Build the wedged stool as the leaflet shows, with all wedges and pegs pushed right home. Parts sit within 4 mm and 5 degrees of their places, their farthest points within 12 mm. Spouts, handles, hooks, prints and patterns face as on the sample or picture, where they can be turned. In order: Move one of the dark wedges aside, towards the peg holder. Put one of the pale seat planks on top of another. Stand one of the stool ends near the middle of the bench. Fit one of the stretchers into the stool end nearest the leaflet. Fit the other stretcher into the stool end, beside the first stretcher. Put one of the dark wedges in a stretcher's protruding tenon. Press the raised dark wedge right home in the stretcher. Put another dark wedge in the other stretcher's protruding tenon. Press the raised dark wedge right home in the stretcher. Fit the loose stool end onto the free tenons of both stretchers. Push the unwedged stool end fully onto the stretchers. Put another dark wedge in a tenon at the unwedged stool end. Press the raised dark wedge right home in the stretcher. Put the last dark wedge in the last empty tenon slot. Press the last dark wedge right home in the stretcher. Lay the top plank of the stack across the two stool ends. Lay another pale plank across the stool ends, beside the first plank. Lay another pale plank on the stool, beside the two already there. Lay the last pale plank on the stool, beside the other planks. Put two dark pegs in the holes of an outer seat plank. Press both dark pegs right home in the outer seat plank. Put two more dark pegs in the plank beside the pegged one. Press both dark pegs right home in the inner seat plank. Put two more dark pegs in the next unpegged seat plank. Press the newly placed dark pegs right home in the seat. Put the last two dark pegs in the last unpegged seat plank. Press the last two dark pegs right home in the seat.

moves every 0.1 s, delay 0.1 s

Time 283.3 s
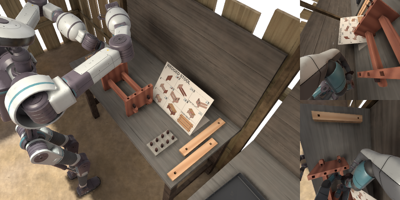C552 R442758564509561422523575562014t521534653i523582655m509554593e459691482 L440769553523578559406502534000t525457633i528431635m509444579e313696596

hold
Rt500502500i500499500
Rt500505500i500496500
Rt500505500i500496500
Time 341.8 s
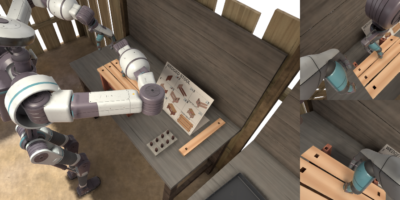C552 R459778522474594479574533559055t522520653i530595654m506595655e496706410 L421745549485598490411482457055t521480653i530404655m506405654e301681595

hold
R501498501
R502495502
R503488502
R503481502e501487501
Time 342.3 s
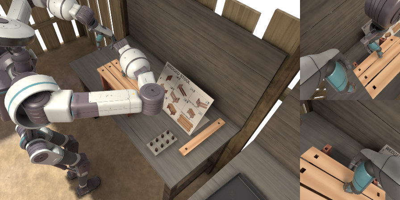C552 R459777522474594479574534559055t522520653i530595654m506595655e496705410 L421745549485598490411482457055t521480653i530404655m506405654e301681595

R503472503e501482501
R502466503e501481501
R501465502
R500470500
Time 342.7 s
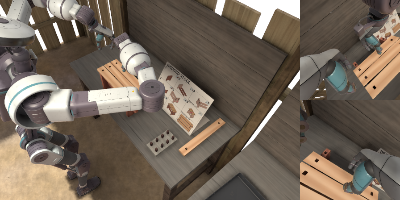C552 R461765523474594479574533559055t522520653i530595654m506595655e497699411 L421745549485598490411482457055t521480653i530404655m506405654e301681595

R501478500
R500486500
R500494500
hold
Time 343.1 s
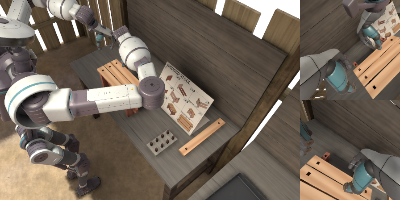C552 R461756523474594479574533559055t522520653i530595654m506595655e497694411 L421745549485598490411482457055t521480653i530404655m506405654e301681595

R500500500
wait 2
B500499500
B500496500
B499493500
